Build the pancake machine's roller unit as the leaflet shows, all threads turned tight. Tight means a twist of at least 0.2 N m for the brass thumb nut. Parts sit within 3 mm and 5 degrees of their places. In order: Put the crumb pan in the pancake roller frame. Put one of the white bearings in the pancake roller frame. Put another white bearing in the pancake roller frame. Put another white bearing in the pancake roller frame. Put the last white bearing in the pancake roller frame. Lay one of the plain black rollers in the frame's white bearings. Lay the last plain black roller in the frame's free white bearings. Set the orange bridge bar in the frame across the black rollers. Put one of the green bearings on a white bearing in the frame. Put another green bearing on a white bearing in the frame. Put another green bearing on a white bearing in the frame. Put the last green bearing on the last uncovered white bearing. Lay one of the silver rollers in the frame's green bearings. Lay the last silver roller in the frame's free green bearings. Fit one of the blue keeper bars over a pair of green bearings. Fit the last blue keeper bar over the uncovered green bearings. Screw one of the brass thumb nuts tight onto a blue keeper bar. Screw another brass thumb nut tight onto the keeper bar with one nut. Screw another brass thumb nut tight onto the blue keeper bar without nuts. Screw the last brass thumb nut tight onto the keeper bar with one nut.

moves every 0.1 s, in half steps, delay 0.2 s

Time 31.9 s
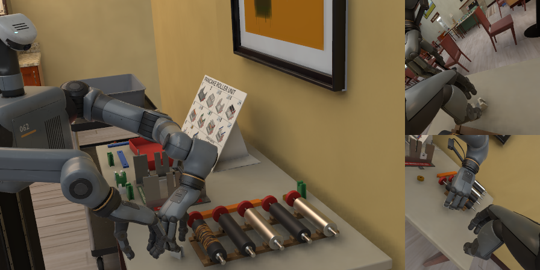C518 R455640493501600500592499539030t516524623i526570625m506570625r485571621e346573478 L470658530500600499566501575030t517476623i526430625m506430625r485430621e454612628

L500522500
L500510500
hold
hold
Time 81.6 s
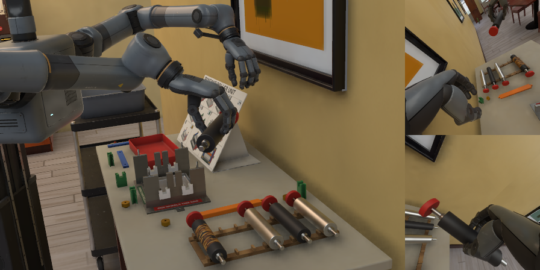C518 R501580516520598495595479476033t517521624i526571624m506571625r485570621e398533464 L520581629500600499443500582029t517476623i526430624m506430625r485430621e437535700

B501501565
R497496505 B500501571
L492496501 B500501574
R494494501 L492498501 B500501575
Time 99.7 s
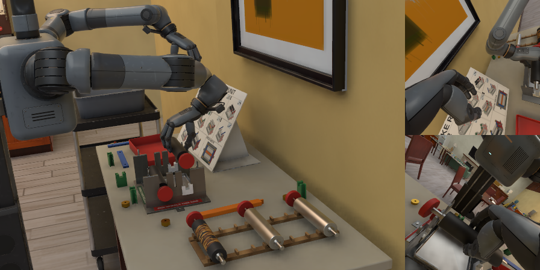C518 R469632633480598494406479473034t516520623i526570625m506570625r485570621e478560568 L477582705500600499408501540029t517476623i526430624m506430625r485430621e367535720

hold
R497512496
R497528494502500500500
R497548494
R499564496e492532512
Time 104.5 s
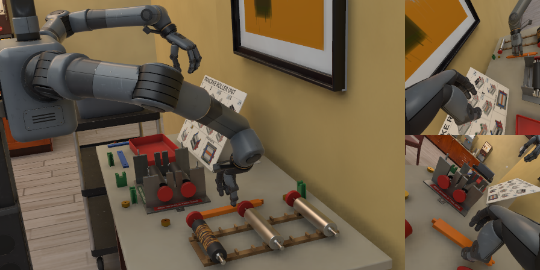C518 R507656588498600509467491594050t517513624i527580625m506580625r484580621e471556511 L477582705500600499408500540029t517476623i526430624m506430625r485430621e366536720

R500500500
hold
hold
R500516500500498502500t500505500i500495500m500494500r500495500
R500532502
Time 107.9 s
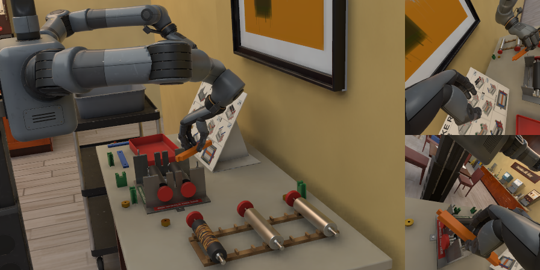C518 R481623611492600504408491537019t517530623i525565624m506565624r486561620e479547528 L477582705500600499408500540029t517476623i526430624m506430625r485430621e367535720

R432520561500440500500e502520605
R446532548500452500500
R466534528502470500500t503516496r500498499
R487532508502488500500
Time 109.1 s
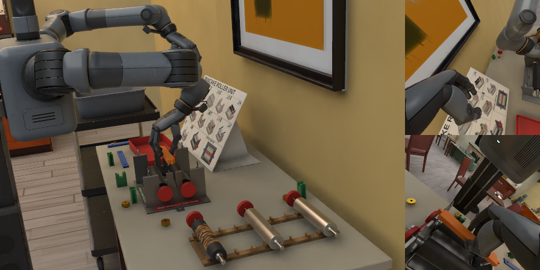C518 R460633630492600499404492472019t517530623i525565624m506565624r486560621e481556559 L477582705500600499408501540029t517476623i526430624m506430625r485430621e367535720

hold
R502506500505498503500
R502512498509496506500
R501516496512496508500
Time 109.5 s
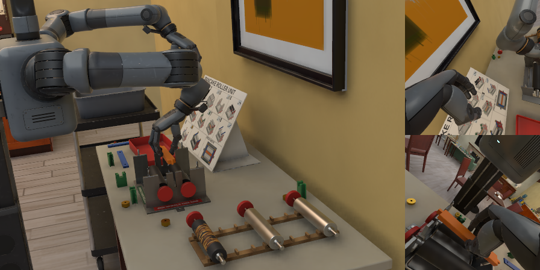C518 R460633630492600499404492472019t517530623i525565624m506565624r486561621e481556559 L477582704500600499408500540029t517476623i526430624m506430625r485430621e367535720

R504518497509498506500
R502518498505500505500
R500516500
R500522500
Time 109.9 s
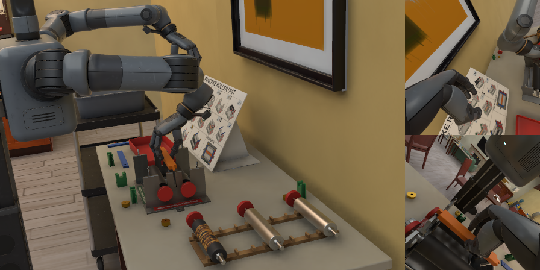C518 R461636629486599506405489469019t517530623i525565624m506565624r486561621e481559557 L477582704500600499408501540029t517476623i526430624m506430625r485430621e367535720

R500530500m500494497r500498499e497508507
R500538498
R500540498t503518494i499487496m500496499r500497499
R500534498
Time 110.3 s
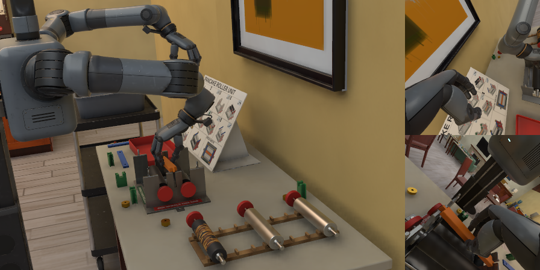C518 R461641630485599506406488469017t517530623i525566624m506562623r486561621e480562558 L477582705500600499408501540029t517476623i526430624m506430625r485430621e366535720

R500522498
R500514498
hold
hold
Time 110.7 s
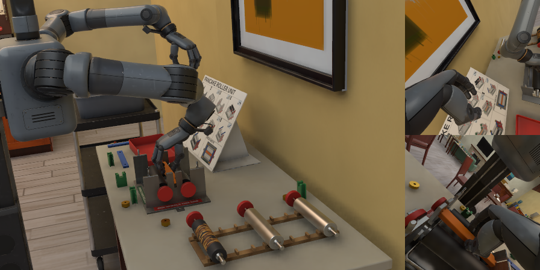C518 R461647630485599507406488469017t517530623i525565624m506562623r486558620e479566559 L477582704500600499408501540029t517476623i526430624m506430625r485430621e366535720

hold
Rt501509498i500494499m500498500 L494506499500508500500
R500504498t500499500i500499500m500499500 L482516499500516500500
R500502498i500501500m500501500r500501500 L464532500500530500500
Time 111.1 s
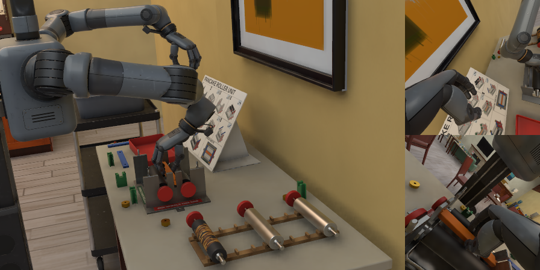C518 R461648630485599507406488469017t517530623i525565624m506562623r486558620e479566559 L477582704500600499409501541029t517476623i526430624m506430625r485430621e367535720

R500498500t500499500i500502500m500502500r500502500 L449544499500544500500
R500486500t500498500i500502500m500503500r500503500 L435556497500556500500
R500468500500500498500t500497500i500503500m500504500r500504500 L424566497500566500500
R495440505501506496500t500496500r500505500e509458484 L422568497500570500500
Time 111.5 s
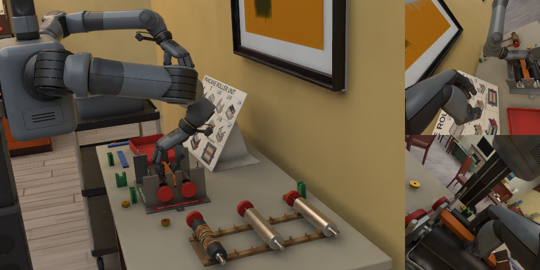C518 R460648629485599506406488469021t517528623i525567625m506563623r486559620e479566559 L468590704500600499423500564029t517476623i526430624m506430625r485430621e363536720

R487420517503514491500m500503501r499508501e511442480 L420568498500570500500
R472422535502534479500m500503502r499507501 L418570496500570502500
R455438555500552467500 L420570496500570502500
R444458563498560466500m500502501r500502500 L420570496500570500500
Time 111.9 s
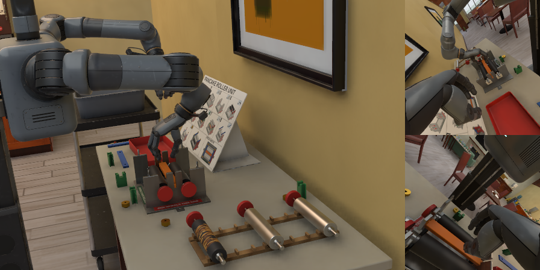C518 R459634632492599509403494478028t517524623i526570625m506567623r486567621e481558556 L450605704501600500465501594029t517476623i526430624m506430625r485430621e360539720

R440474563494566468500r500501500e491432542 L418572498500570500500
R437482558492568475500e483426556 L418572498502570502500
R433486548493570485500 L420570498502570502500
R429492535497572496500 L422570496500570500500e502512502
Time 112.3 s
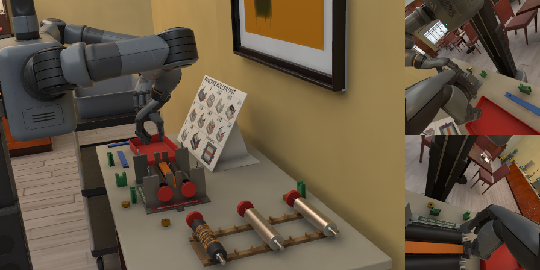C518 R448625645520598502405519524030t517524623i526570625m506570625r485570621e480543560 L433620703501600499517500598029t517476623i526430624m506430625r485430621e359542721

R428498519501572506500 L422568494500568500500
R431506502509564515500e496484501 L428560494502564500500
R435512489515558518500e519542468 L432558496502560500500
R440532484517552517500e533614447 L440552496500554500500
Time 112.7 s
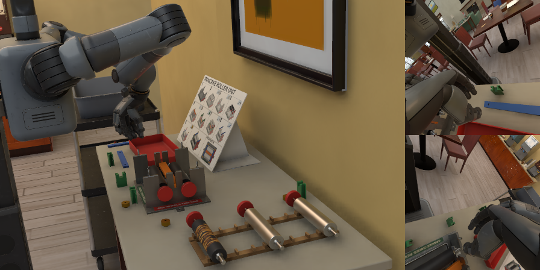C518 R432624652518598489430521568030t517523623i526570625m506570625r485570621e476531570 L415636703501600499565500576029t517476623i526430624m506430625r485430621e358545721

R445560487519548517500e523666445 L448546495500548500500e496508499
R456578492519540513500e503678449 L457538495500538500500e496510501
R475590494511522506500e486644464 L469526499500526500500
R489588498e480596481 L480518500500516500500
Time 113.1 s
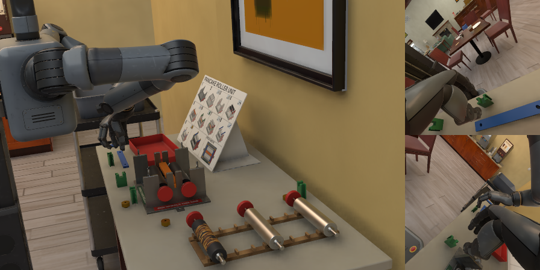C518 R419633649503600497459503591030t517523623i526570625m506570625r485570621e480551562 L403647702501600499589500545029t517476623i526430624m506430625r485430621e356547721

R496564499 L490508500502508500500
R502536500
R502516500
hold
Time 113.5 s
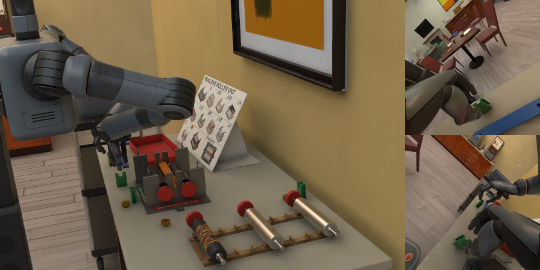C518 R417649649502600500465500594030t517523623i526570625m506570625r485570621e477574557 L399650702501600500594499535029t517476623i526430624m506430625r485430621e356549721

hold
R500500500
hold
hold
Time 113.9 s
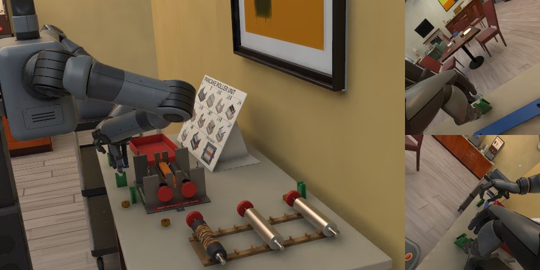C518 R417650649502600501465500594030t517523623i526570625m506570625r485570621e477575557 L399650702501600500594499535029t517476623i526430624m506430625r485430621e355549721

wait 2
R500510502500502500500 L500500500
R501520504498502500500
R500532502
R500540502
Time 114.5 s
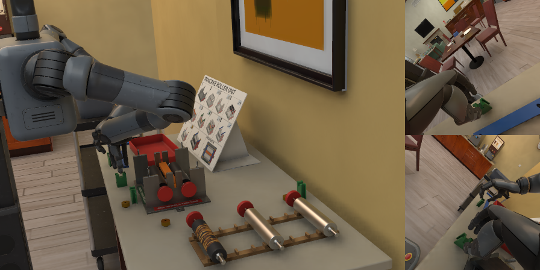C518 R417651649501600500465500594030t517523623i526570625m506570625r485570621e476576557 L399650702501600500593499536029t517476623i526430624m506430625r485430621e355549721

R500536500
R500524498500502500500
R500512500
hold
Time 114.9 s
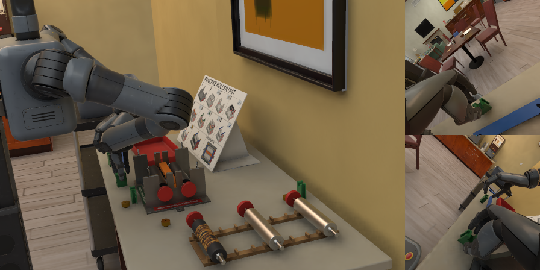C518 R417659649501600499466501594030t517523623i526570625m506570625r485570621e474581557 L399650702501600500593499536029t517476623i526430624m506430625r485430621e355549721

hold
hold
Rt500505500i499495500m500494500r500495500
Rt500510500m500490500
Ri499494500m500495500r500495500
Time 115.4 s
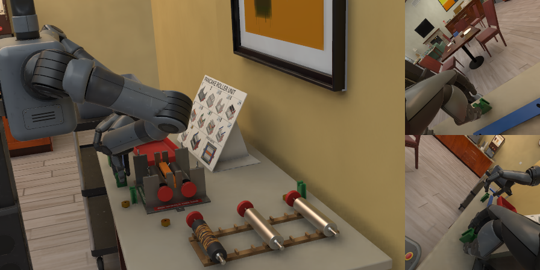C518 R417660649501600500466501594030t517523623i526570625m506570625r485570621e474582557 L399650702501600500593499536029t517476623i526430624m506430625r485430621e355549721

Rt500503500i499494500m500495500r500495500
Rt500499500i500499500m500499500r501494500
Rt500508497i500495498m500496498r501493500
Rt502519493i499491496m500495497
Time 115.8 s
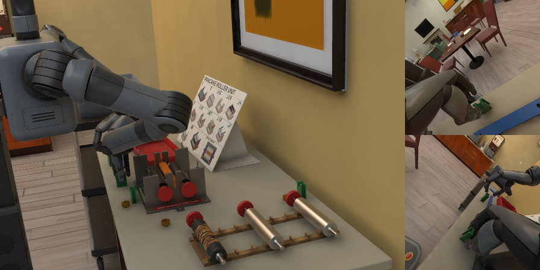C518 R417660649501600500466501594015t517531624i525563625m506563625r486564621e474582557 L399650702501600500593499536029t517476623i526430624m506430625r485430621e355549721

Rt503525491i499487495m500493497r500498500
R500492498t503522492
R500480498m500491497
R500458500i499487495r500499500
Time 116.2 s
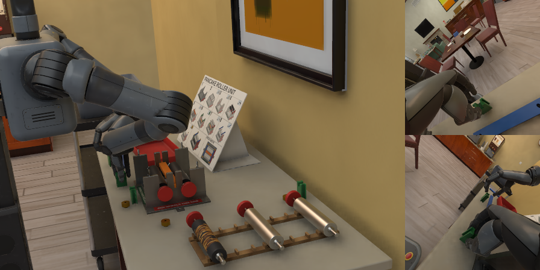C518 R417660649501600500466501594012t517534622i525562624m506562624r487557621e474582557 L399650702501600500593499536029t517476623i526430624m506430625r485430621e355549721

R502432502e521448506
R502406502
R500386502
R510380500
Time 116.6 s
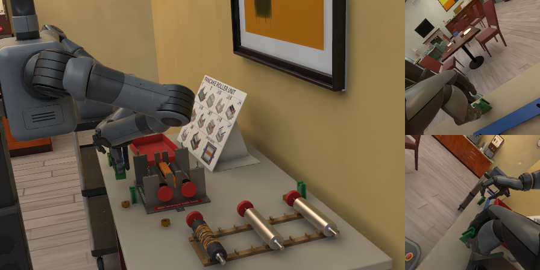C518 R417651649501600500466501594011t517534623i525561624m506562625r487557621e476576557 L399650702501600500593499536029t517476623i526430624m506430625r485430621e355549721

R531386503498502500500
R560414508500504500500e512404478
R594456512500506500500
R604498512500508500500
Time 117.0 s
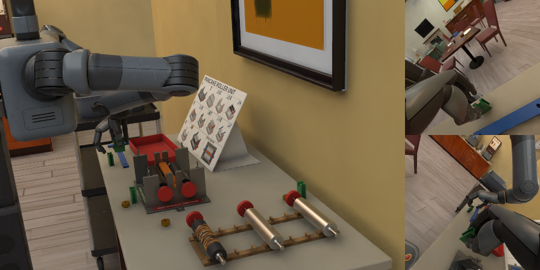C518 R421626650501600499467501594011t517534623i525561624m506562625r487556621e481557556 L399650702501600500593499536029t517476623i526430624m506430625r485430621e355549721

R589528511500508500500
R560540506
R527536503500502500500
R506524501
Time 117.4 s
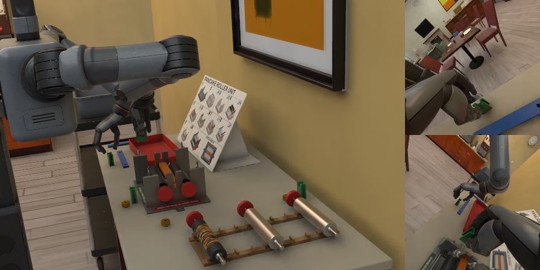C518 R441623652501600500472501596011t517534623i525561624m506562625r487556621e482548550 L399650702501600500593499536029t517476623i526430624m506430625r485430621e355549721

hold
R500502500
hold
hold
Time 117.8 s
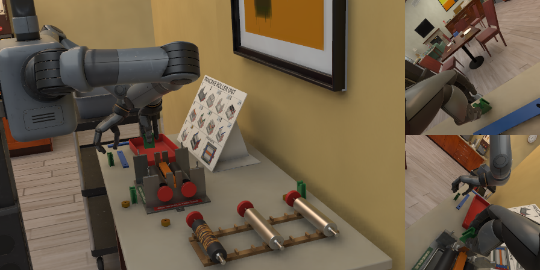C518 R444628653501600499473501596011t517534623i525561624m506562625r487556621e482551550 L399650702501600500593499536029t517476623i526430624m506430625r485430621e355549721

hold
Rt504521492m500490496r500505499
hold
Rr500505499
Rm500491496r499507501
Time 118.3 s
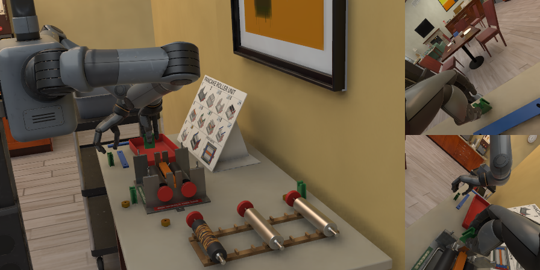C518 R444629653501600500473501596011t517534623i525561624m506561625r487557621e482551550 L399650702501600500593499536029t517476623i526430624m506430625r485430621e355549721

Rr499508501
Rr499508501
Rr499507500
Rr499507500
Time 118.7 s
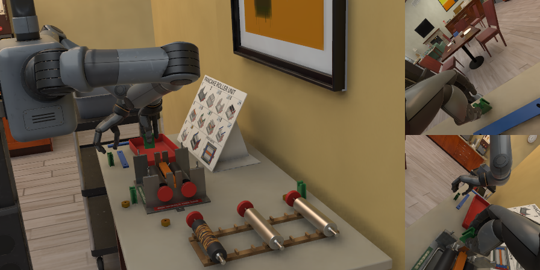C518 R444628653501600500473501596011t517534623i525561624m506561625r486566621e482551550 L399650702501600500593499536029t517476623i526430624m506430625r485430621e355549721

hold
hold
R500508498504498499500 L500510500500500502500
R497518496506494497500 L500522500
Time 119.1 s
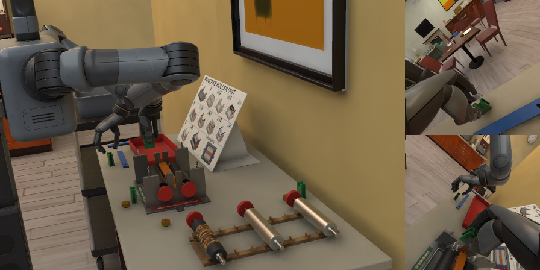C518 R444628653501600500473501596011t517534623i525561624m506561625r485575621e482551550 L399650702501600500593499536029t517476623i526430624m506430625r485430621e355549721

R497522496506494497500 L500534500500500502500
R498522498506496497500 L500540502
R500524498 L498534500
R500524498 L498522500
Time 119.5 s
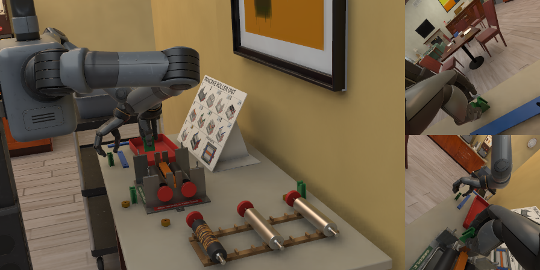C518 R444632652503600503470498595011t517534623i525561624m506561625r485575621e482554549 L399655702499600500593501536029t517476623i526430624m506430625r485430621e357552721

R498530498 L500510500
R498538500
R500538500 L500500500
R500534498
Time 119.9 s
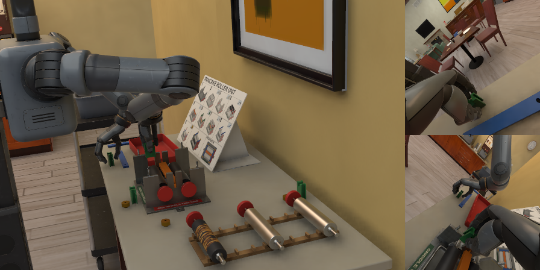C518 R444637652503600504469497595011t517534623i525561624m506561625r485575621e481560548 L399660702499600500593501536029t517476623i526430624m506430625r485430621e359556721

R498524498
R498514500
hold
hold
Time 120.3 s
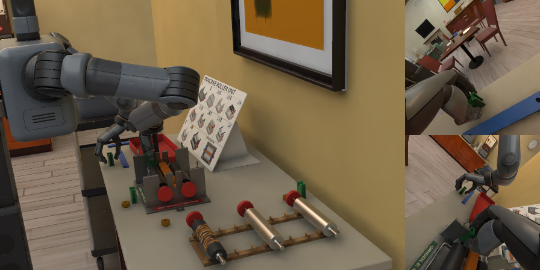C518 R444645652503600504469497595011t517534623i525561624m506561625r485575621e480566549 L399660702499600500593501536029t517476623i526430624m506430625r485430621e359556721

hold
Rt502511497i499493498m500495498r500503500 Lt499496500i500505500m500506500r501506500
Rt501500500i500499500m500499500r500501500 Lt499491500i499510500m500510500r501510500
R500500498t500499500i500501500m500501500 Lt500498500i500501500m500501500r500505500
Rt500499500i500502500m500502500r500501500 Lt501489498i500505499m500502499r500505500
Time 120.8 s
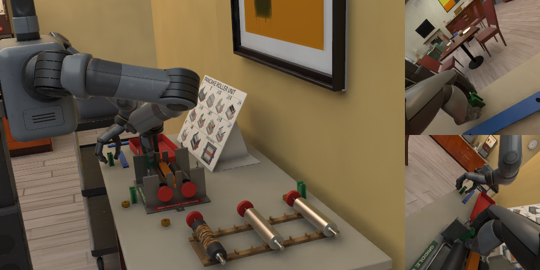C518 R444645652503600504469497595012t517533623i525562624m506561625r485577621e480566549 L399660702499600500593501536025t517474623i525433624m506433625r486433621e359556721

Rt500499500i500502500m500502500r500502500 Lt500499501i500504500m500504500
Rt500498500i500503500m500503500r500503500 Lt500499501i500504500m500505500
Rt500494500i501506500m500507500r500505500 Lt500499500i500501500m500500499r500502500
Rt500494500r500502500 Lt502486495i500504498m500500498
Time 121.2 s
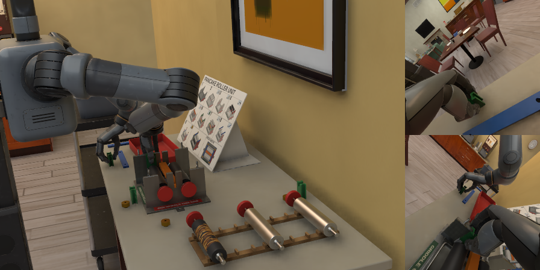C518 R444646652503600504469497595017t517531623i525564624m506564625r485578621e480566549 L399660702499600500593501536015t517469623i525438625m506438625r486439621e359556721

Rt500495500i500503500r500499500 Lt503477491i499509496m500503498
Rr500497500 Lt503477491i499512495m500506498
Rr500496500 Li499514495m500508497r500501500
R500498500r500496500 Lm500509497r500502500
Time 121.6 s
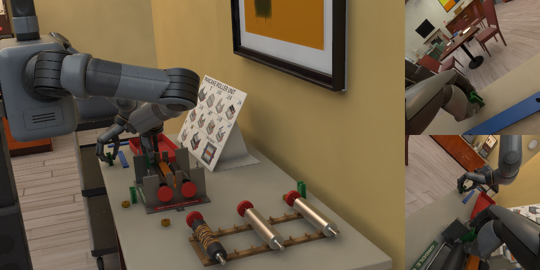C518 R444646652503600504469497595029t517525623i526570624m506570625r484580621e480566548 L399660702499600500593501536012t517465622i525437624m506436624r486441621e359556721

Rr500495500 L500492498
R500496500r500495500 L500478500
R500490500r500495500e503484504 L500454500
R500478500e504476501 L500428500
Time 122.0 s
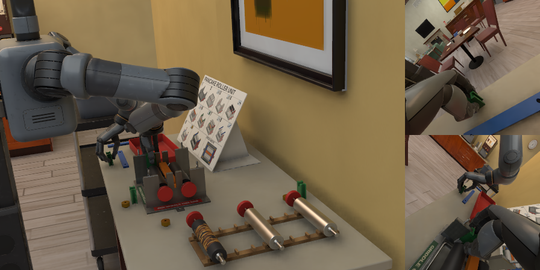C518 R444645652503600504469497595029t517524623i526570624m506570625r485575621e480566549 L399659702499600500593501536011t516465622i525438624m506437624r487443621e358556721

R502458498 L502402498500498500500
R506432497500502500500 L506384491500496500500
R530434489500512500500 L519388468500488500500
R568460472500528500500 L536412439500474502500
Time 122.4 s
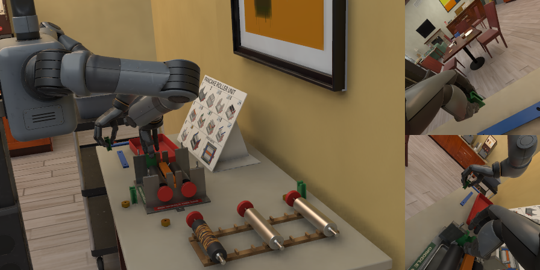C518 R444638652503600504470497595029t517524623i526570624m506570625r485571621e481561548 L399641702500600500593500537011t516465622i525438624m506437624r487443621e354546720

R599490460498540500500 L554442415498462502500
R610508456498546502500 L563470399498456502500
R612518456498546502500 L567486395498454500500
R610518456498546500500e487508451 L564490393498454500500e558528508
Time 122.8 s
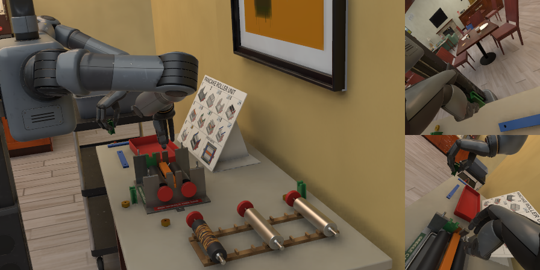C518 R460631645504600503492497600029t517524623i526570624m506570625r485571621e481555538 L408624688500600501583500555011t516465622i525438624m506437624r487443621e354540719

R608518457498544500500e489506459 L564490393500454500500
R608516457500544500500e487512464 L564490393500452500500
R608516457500546500500e489516472 L564490393498452498500
R610518456500546500500e493512483 L566490391498454498500
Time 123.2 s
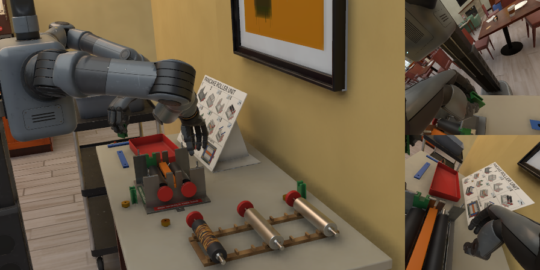C518 R485635636503600501527498596029t517524623i526570624m506570625r485571621e478558527 L422622665499600501560500580011t516465622i525438624m506437624r487443621e366546721

R610518456500546500500 L566492391500454498500
R608516457498544500500 L564490393500452498500
R608518457498544500500 L564490391498452498500
R608516457500546498500 L564490389498454498500e583520473
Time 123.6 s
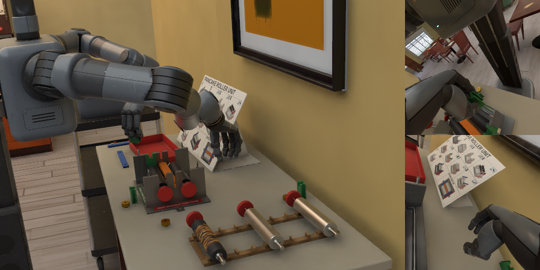C518 R509639626502600500558499581029t517524623i526570624m506570625r485571621e476560522 L436620641499600501528499596011t516465622i525438624m506437624r487443621e380552720

R608516457500546498500 L564492391498454498500e585520465
R608516457500544500500 L564494391498454498500
R608516458502544500500 L556512405498458498500
R608516458500546500500e507516539 L540542428498468498500
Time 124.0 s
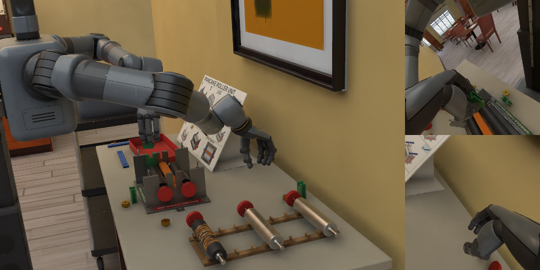C518 R533642616501600499583500556029t517524623i526570624m506570625r485571621e476564524 L450618618498600501494499600011t516465622i525438624m506437624r487443621e398558715

R599518462500542500500e508518547 L525554455500482498500
R586516469500536498500e506518548 L511548480500492498500
R561520477500526498500 L503530493
R531522490500512498500
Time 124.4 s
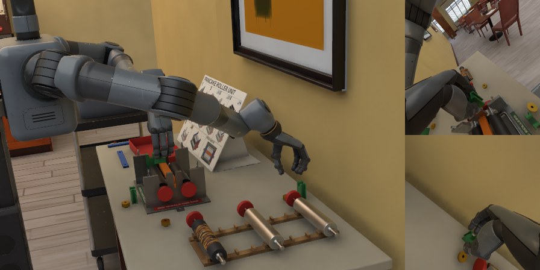C518 R556646607500600499596500526029t517524623i526570624m506570625r485571621e478567532 L458626605498600501474499597011t516465622i525438624m506437624r487443621e410566706

R509520496500504498500 L498502498
hold
hold
Lt505480492
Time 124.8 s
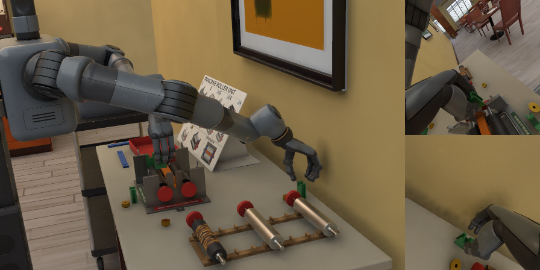C518 R563650604500600499599500517029t517524623i526570624m506570625r485571621e478571538 L458629604499600500473499596011t516465622i525438624m506437624r487443621e410568705

hold
hold
Lr500495499
hold
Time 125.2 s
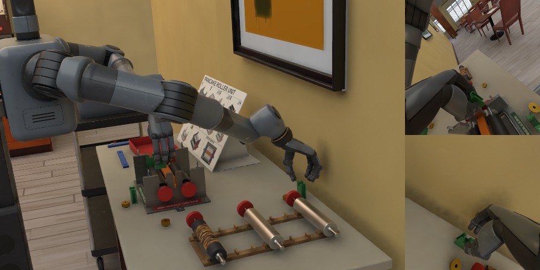C518 R562650604501600499598499517029t517524623i526570624m506570625r485571621e478571538 L458629604499600500473499596011t518465622i525438624m506437624r487443621e410568705

Lt503480492r500495499
Lr499493501
Lr499492501
Lr499492501
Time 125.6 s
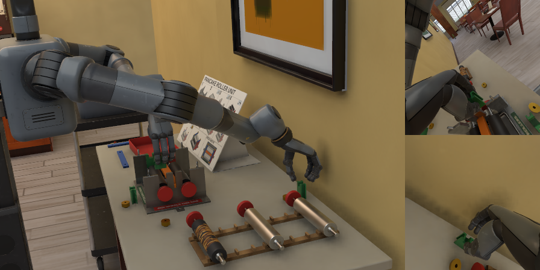C518 R562650604501600499598499517029t517524623i526570624m506570625r485571621e478571538 L458629604499600500473499596011t518465622i525438624m506437624r486437620e410568705

Lr499493500
hold
hold
R500508500 L500508502495498497500
